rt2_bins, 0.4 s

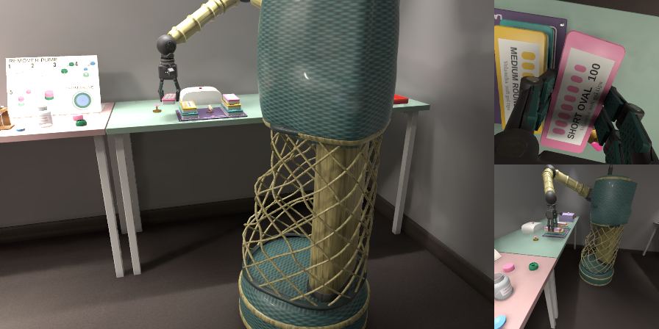R 703 18 895, 1 1 -100, 78 62 2, 57. Base. Camera -579 1273 1233, 53 -77 -36, -83 -56 -1

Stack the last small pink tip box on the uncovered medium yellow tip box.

0 96 80 118 128 127 157 133 128 128 128
